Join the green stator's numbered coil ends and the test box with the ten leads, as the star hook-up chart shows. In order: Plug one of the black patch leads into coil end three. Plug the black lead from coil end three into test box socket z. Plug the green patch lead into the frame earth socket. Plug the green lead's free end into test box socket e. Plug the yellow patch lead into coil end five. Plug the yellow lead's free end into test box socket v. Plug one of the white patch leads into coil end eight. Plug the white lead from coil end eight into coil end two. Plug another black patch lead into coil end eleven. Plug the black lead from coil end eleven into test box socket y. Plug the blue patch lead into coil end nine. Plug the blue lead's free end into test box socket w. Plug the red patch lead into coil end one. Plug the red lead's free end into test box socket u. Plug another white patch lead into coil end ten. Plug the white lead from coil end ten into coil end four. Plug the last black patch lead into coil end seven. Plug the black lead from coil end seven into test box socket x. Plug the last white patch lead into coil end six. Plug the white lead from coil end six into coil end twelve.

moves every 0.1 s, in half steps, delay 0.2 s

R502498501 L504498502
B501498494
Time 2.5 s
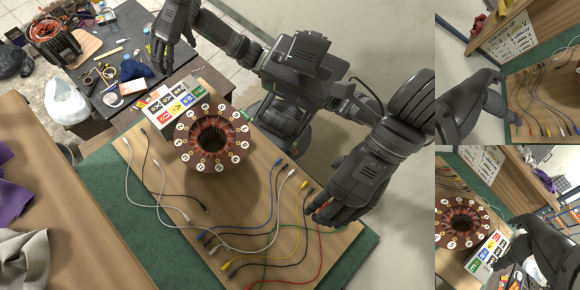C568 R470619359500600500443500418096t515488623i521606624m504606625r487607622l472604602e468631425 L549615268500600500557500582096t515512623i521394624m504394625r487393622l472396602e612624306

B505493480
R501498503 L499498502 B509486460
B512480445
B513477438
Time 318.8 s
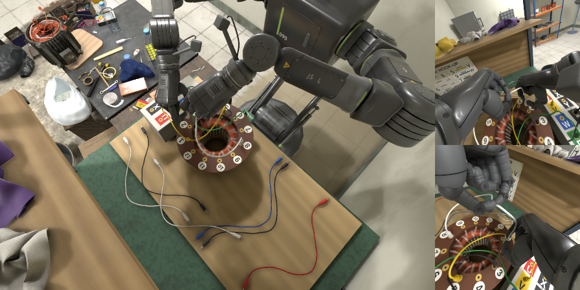C568 R471650331536591481459497409002t518534607i519556609m506545563r490543556l478542551e454626440 L479628326463591517574517565000t518460607i520449608m506455563r490457556l478458551e587595299

R502534501500496500500 L504532502
R503510504 L504510502
R503498504500500500500
hold
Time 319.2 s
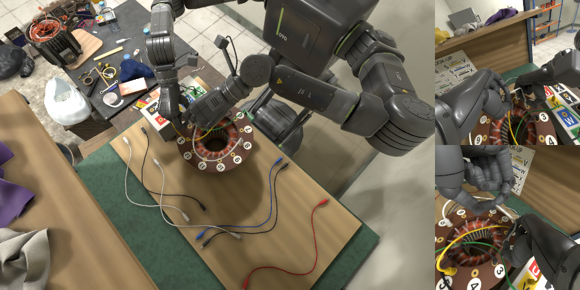C568 R471660331540591486465501406002t518534607i519556609m506545563r490543556l478542551e454633438 L479638325463591518574517565000t518460607i520449608m506455563r490457556l478458551e586601297

hold
hold
hold
R500504500503500504500e500490496 L501510503
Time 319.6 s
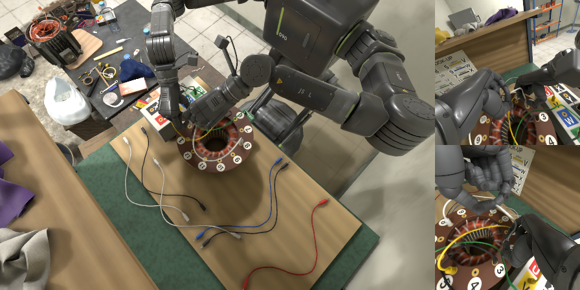C568 R471660331540591486465501406002t518534607i519556609m506545563r490543556l478542551e454633438 L479638325463591518574517565000t518460607i520449608m506455563r490457556l478458551e586601297

R500510500505500507500 L499520502e496504500
R500514500505500507500 L499526502
R502514501 L500520500
R501510503 L502514501
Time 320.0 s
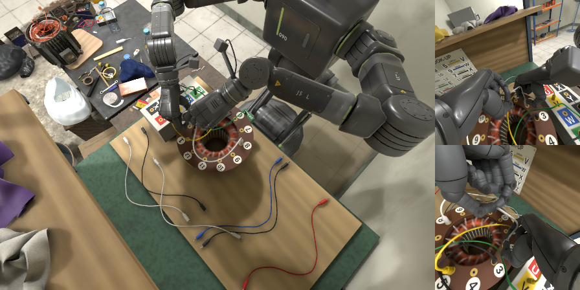C568 R470661331537592488465502406002t518534607i519556609m506545563r490543556l478542551e454631437 L478641325463591518574517566000t518460607i520449608m506455563r490457556l478458551e586602296

L502504501
Rt500511494i502489493
Rt500513493i502487492
Rt501514492i503486491
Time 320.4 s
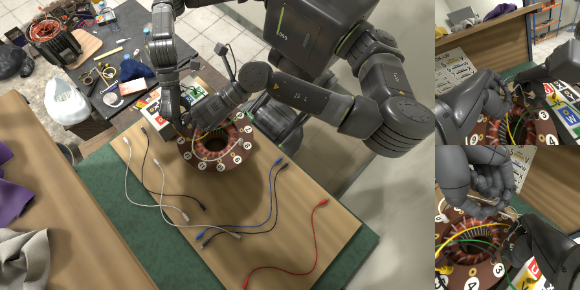C568 R470662331536592488465502406002t518534607i519556608m506545563r490543556l478542551e454631437 L478644325463591518574517565000t518460607i520449608m506455563r490457556l478458551e585603296

Rt501516492i502484490
Rt502517491i502483489
hold
R504508502i504483488 L502500501
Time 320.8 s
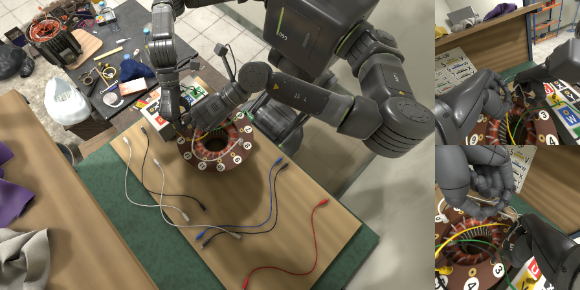C568 R470662331536592488465502406001t518534606i518556609m506545563r490543556l478542551e454631437 L478644325463591518574517566000t518460607i520449608m506455563r490457556l478458551e585603296

R504510502 L502506501
R504512502 L502508501
hold
hold
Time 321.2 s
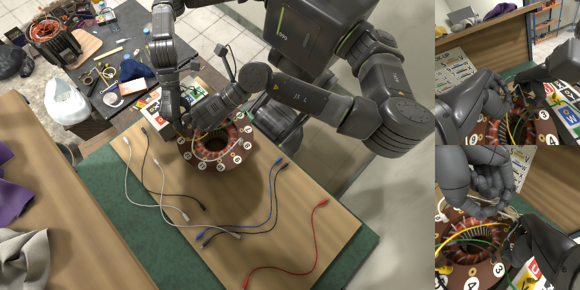C568 R470663331536592489465502406001t518534607i519555608m506545563r490543556l478542551e454631437 L478645325463591518574517565000t518460607i520449608m506455563r490457556l478458551e585604296

hold
hold
R501512503t503525483i506478483
R502520505t503527481i506476480
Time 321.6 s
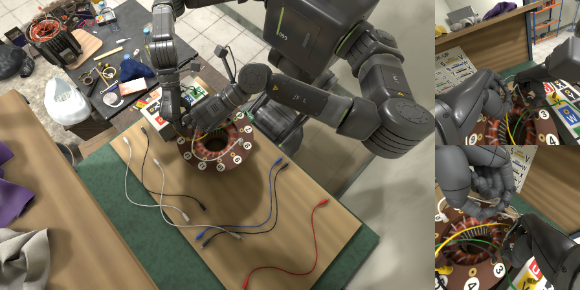C568 R470663331536592489465502406001t518534607i519555608m506545562r490543556l478542551e454632437 L478645325463591518574517565000t518460607i520449608m506455563r490457556l478458551e585604296

R502526505i506475480
R502528505t503528480
R502528505
hold
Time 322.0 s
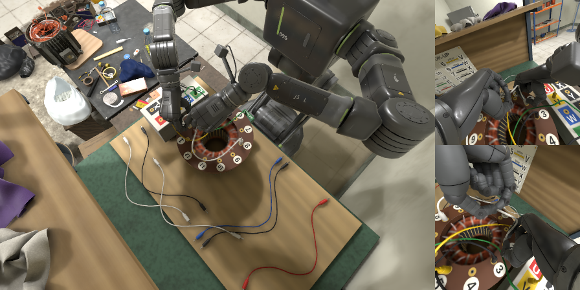C568 R470664331536592488465501406001t518534607i519556608m506545563r490543556l478542551e454633438 L478645325463591518574517566000t518460607i520449608m506455563r490457556l478458551e585604296

hold
R503532506
R505534507
hold
R503534506
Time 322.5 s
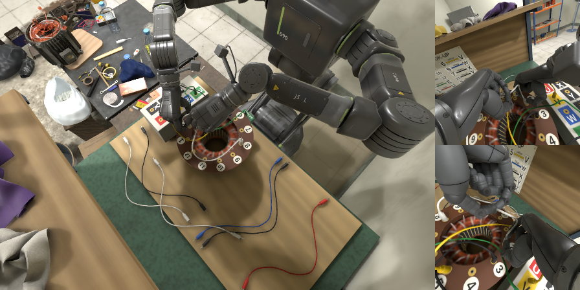C568 R470664331536592487465500406001t519534606i519556608m506545563r490543556l478542551e454633438 L479645325463591518574517566000t518460607i520449608m506455563r490457556l478458551e585604296

hold
hold
hold
Rt505520485i505479485
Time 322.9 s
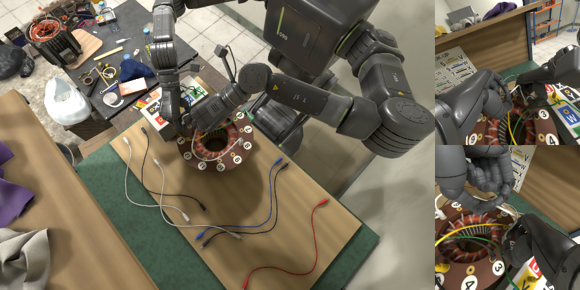C568 R469666332536592488465501406000t518535607i519555607m506545562r490543556l478542551e454634439 L478645325463591518574517565000t518460607i520449608m506455563r490457556l478458551e585604296

R521494500t505520486i505480486m500500501
R521482495t503513493i502487493m500500503r500499502l501499503
R520474492t502500499i500501499m500497506r500498507
Rt501488502i498513502m500499510r500498506l501498507
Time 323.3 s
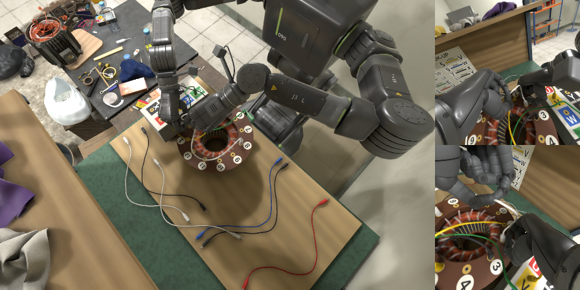C568 R468668333536592488464502407000t516541604i519551606m506545563r490543556l478542551e454634439 L478645325463591518574517565000t518460607i520449608m506455563r490457556l478458551e585604296

Rt501485502i497518501l500499504
R513496498t502484504i498514502m500501505r500500502
Rt504485504i499506500r500500502l500500502
Rt501496500m500500501r500500502l500499502
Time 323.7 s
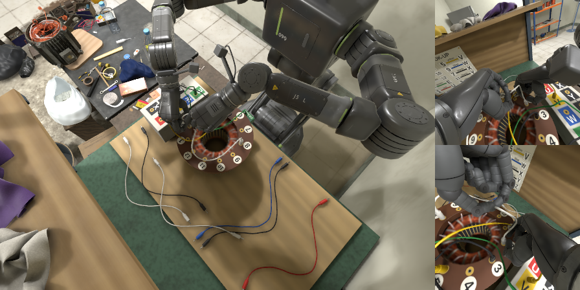C568 R470665332537592489465502406008t516532605i517565607m507543573r490541562l479540557e454633438 L478645325463591518574517566000t518460607i520449608m506455563r490457556l478458551e585604296

Rt500501499r500500502l500500502
hold
R497496505r500499501l501500501
R488490510499498502500r500499501
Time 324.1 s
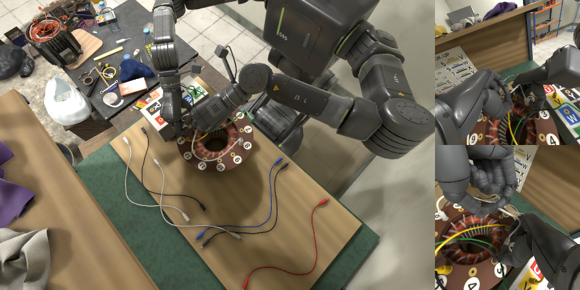C568 R471665331536593489466502406017t518524607i517568607m507543574r490541564l478539559e454633437 L478645325463591518574517566000t518460607i520449608m506455563r490457556l478458551e585604296

R479486514498498504500
R475484514499498506500
R476484515500496504500
R476482515500496504500
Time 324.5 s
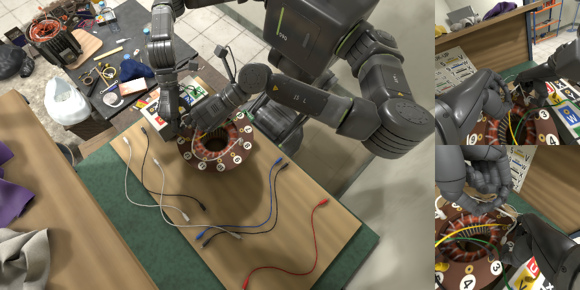C568 R468664333536593489466501406015t517526606i517568607m507543574r490540566l479539560e454633439 L478645325463591518574517565000t518460607i520449608m506455563r490457556l478458551e585604296

R479484514500498504500
hold
R498496504
hold
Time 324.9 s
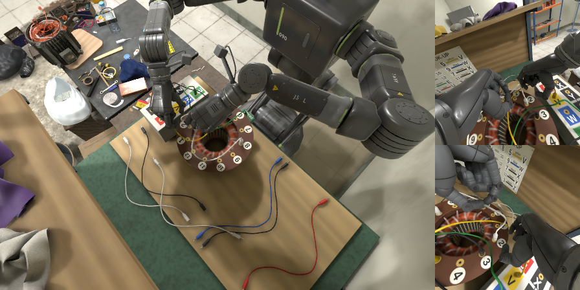C568 R463661335533594489468500405015t517526606i517568607m507543574r490540566l479539560e453632441 L478645325463591518574517565000t518460607i520449608m506455563r490457556l478458551e585604296

hold
R520508488501500507500
R538516479502500513500
R546514477503498511500t500503499i500497499m500500499l500500499
R540506485t500501500i500499500m499500500l500500499e504490480
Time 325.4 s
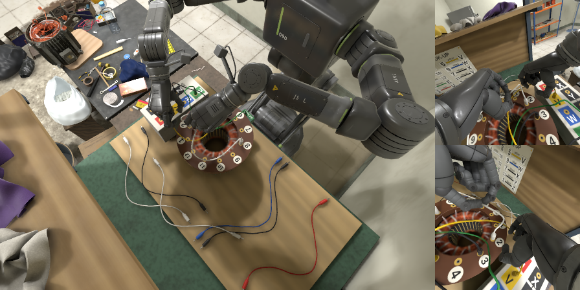C568 R463662335531595490468500405015t517526606i517568607m507543574r490540566l479539560e454631440 L478645325463591518574517565000t518460607i520449608m506455563r490457556l478458551e585604296

R524500492t500505499i501496499m500500499r500500499
Rt500500501i500500501m500500501r500500501l500500501
Rl500500501
Rr500500501
